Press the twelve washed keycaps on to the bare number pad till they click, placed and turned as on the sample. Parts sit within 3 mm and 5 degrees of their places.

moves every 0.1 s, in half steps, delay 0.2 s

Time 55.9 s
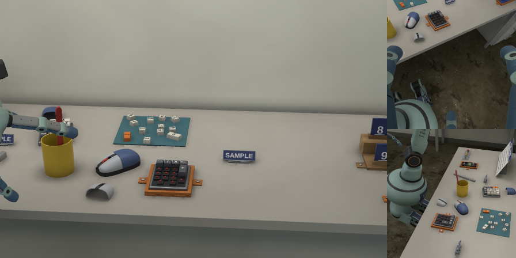C527 R436633477551567554551527418142t500418647i571541647m429541647e371585524

hold
B501498500
B502493500
B504487500
B506480500
B509475500
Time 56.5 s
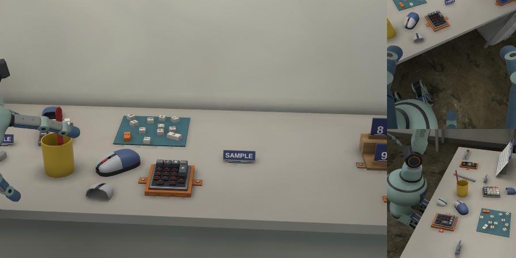C527 R437633477552567554551526418142t500418647i571541647m429541647e372585524

B510471501
B511468501
B511465500
B511465500
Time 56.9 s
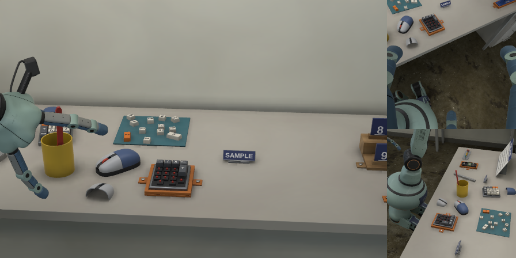C527 R449633480551567554551526418142t500418647i571541647m429541647e383585526

B511467500
B510469500
B509472500
B508477501
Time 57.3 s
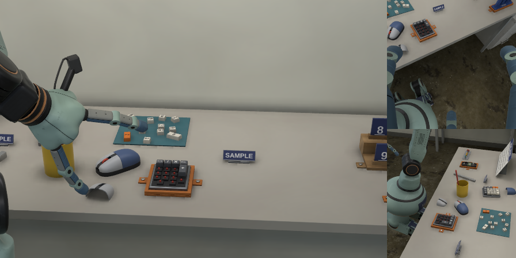C527 R465633482551567554551527418142t500418647i571541647m429541647e398585529

B506483501
B504489500
hold
hold
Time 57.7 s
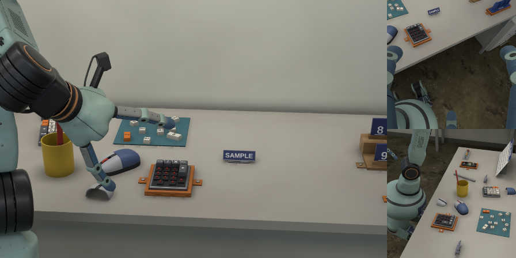C527 R475633484551567554551527418142t500418647i571541647m429541647e409585531

hold
R500496500 B500499500
R502484498e498482498
R500466498e495462495
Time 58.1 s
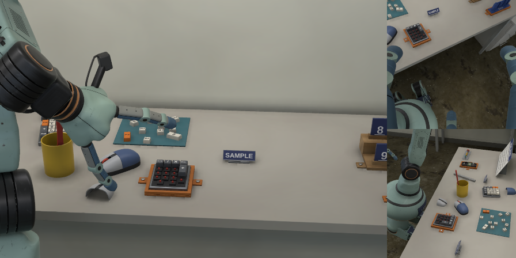C527 R475633484551567554551527418142t500418647i571541647m429541647e410585531

R498454498e493452495
R498452500e492454497
R500456502e492458499
R502464502e492458499
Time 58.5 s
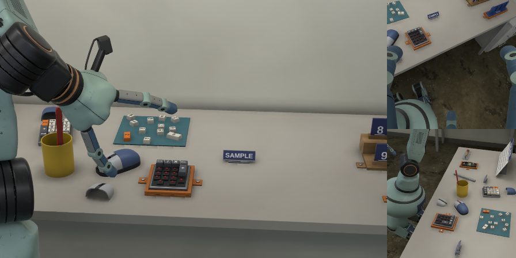C527 R475625484551567554551526418142t500418647i571541647m429541647e409579531

R502480502e494470499
R500494502
hold
hold
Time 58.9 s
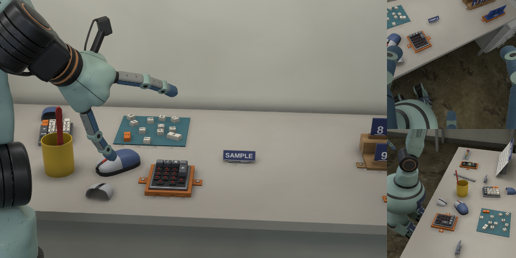C527 R475619484551567554551526418142t500418647i571541647m429541647e408570530

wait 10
Rt500501500i499500500m501500500
R504504503501500504500t500512500i490494500m510494500
R509508506502500511500
R516514511503500519500t500511499i491495499m509495499
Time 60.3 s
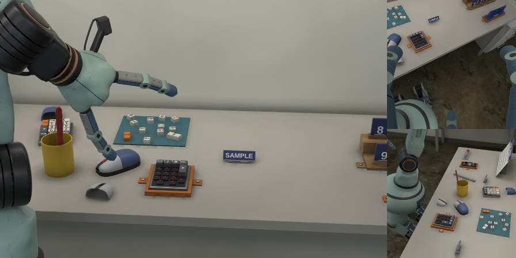C527 R475618484551567554551527418142t500418647i571541647m429541647e408571530

R521522518504500525500t500507499i491495499m509495499
R528528525503500529500t500506500i490495500m510495500
R532530528500500535500t500505500i490494500m510494500
R533532532498500534500t500506500i489494500m511494500
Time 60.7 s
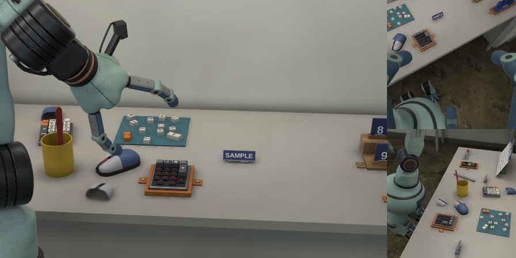C527 R478622487542572556547535419119t500432646i559534647m441534647e408570527

R533534534498502534500t500507500i490494500m510494500
R532534538495504532500t500508500i490494500m510494500
R534534540493502531500t500508500i490494497m510494497
R531532544491502529500t500508500i490494493m510494493
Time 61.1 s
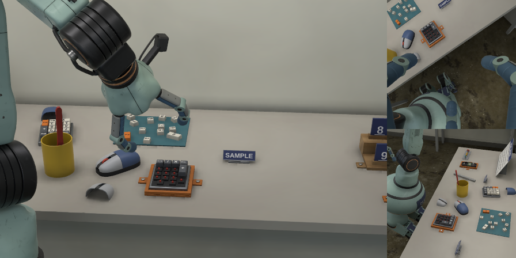C527 R484628493525579555539544419098t500438646i548528647m452528647e410568521

R531534546487504526500t500509500i490494490m510494490
R528534549486504524500t500509500i489494489m511494489
R530536554486502522500t500512494i490494492m510494492
R529536556485504520500t500512491i491494496m509494496
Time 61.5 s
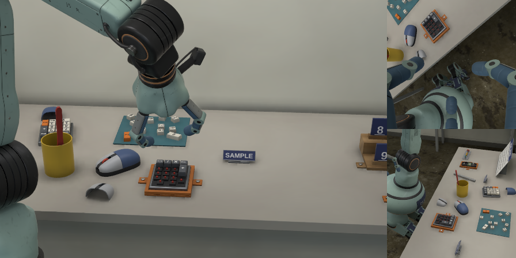C527 R492637503505587548524546415069t500450647i533519640m467519640e414567517

R525536559485504518500t500512488i492495499m508495499
R522536564483504515500t500512491
R521534566484502513500i495497499m505497499
R516536572482502511500t500507498
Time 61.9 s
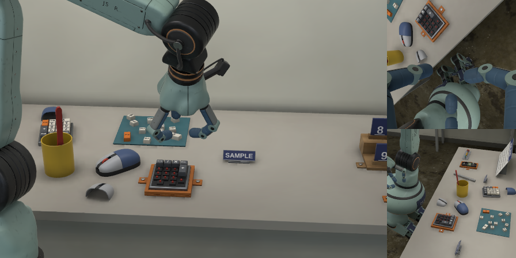C527 R497644513493592539516540410044t500463640i523513633m477513633e421567515

R514536573483504507500t500505499
R511538579483504505500t500505500i499500500m501500500
R506538582483502505500t500506500
R502538585483502503500t500505499i496498498m504498498
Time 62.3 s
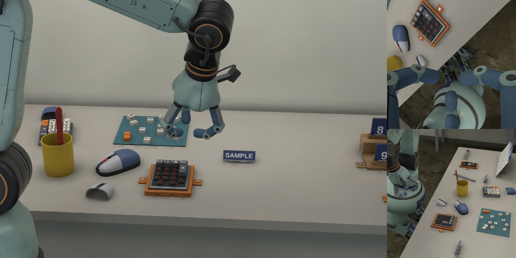C527 R501653530484595525511527404028t500474633i518510632m482510632e428568517

R497536589484502499500t500502500i499500500m501500500
R491536592486502498500i501500500m499500500
R484538595486502498500i502501501m498501501
R478538598488502496500
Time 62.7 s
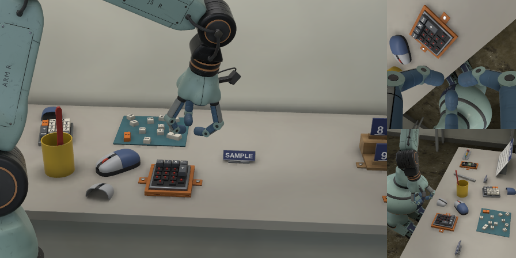C527 R502662549481598512509514401021t500480632i516509632m484509632e433570522

R473538601489502494500
R465536602491502492500
R458536603493502491500
R451534601495502491500
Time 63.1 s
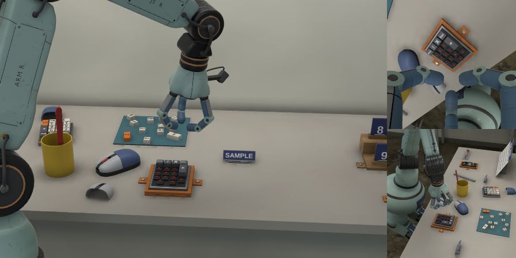C527 R497670570484599502507503400024t500480633i517510632m483510632e437574530

R442534604497500491500
R432534604499500492500
R424534603499500492500
R416532600501500492500
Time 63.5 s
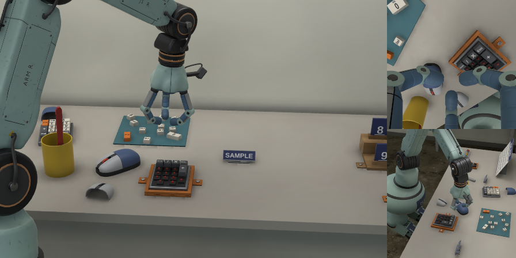C527 R487678592491600497507498400024t500480633i517510632m483510632e436578539

R413530593503500492500
R420524576505502493500
R433516560505500495500
R455512537504500499500
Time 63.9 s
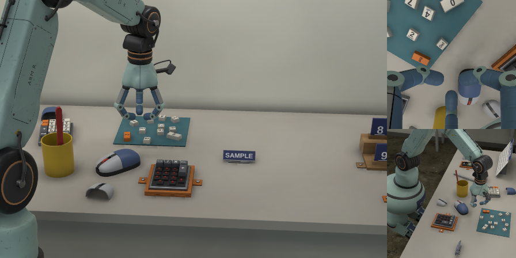C527 R469685614497600497507497400024t500480633i517510632m483510632e432582548

R472508522
R486502510502500500500
hold
hold
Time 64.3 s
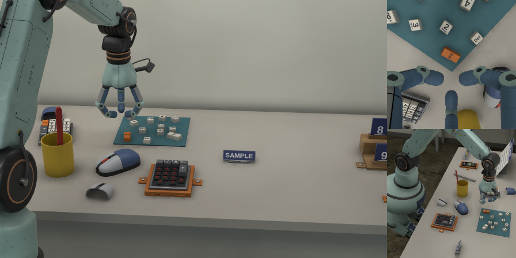C527 R458688623500600499506499400024t500480633i517510632m483510632e429584553

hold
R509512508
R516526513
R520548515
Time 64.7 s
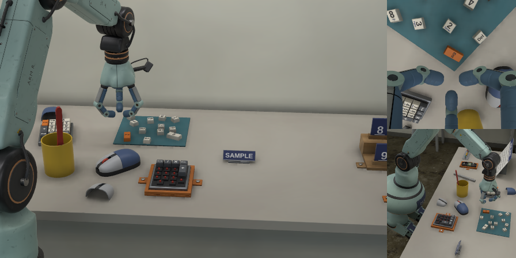C527 R458688624500600500506500400024t500480633i517510632m483510632e429584553

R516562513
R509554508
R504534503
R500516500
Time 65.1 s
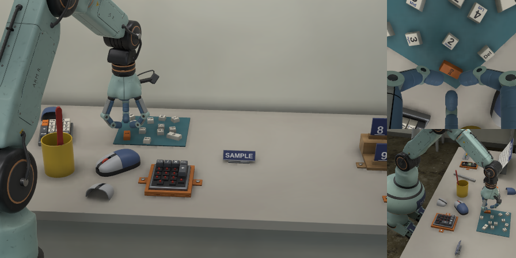C527 R462699627499600499506499400024t500480633i517510632m483510632e432589558

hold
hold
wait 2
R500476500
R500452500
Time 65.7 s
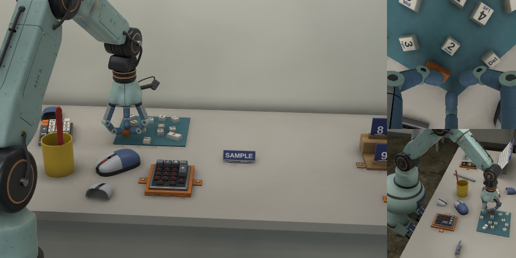C527 R462702627500600500506500400024t500480633i517510632m483510632e433591560

R500440500
R500446500
R500468500
hold
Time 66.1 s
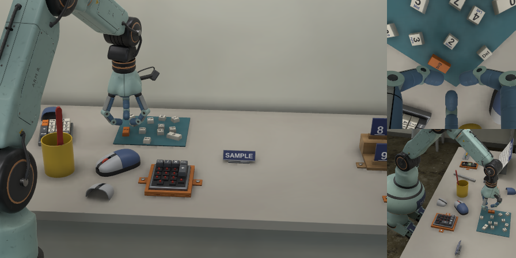C527 R462693627500600500506500400024t500480633i517510632m483510632e431588557

hold
hold
hold
R498506514
R497516530500504500500
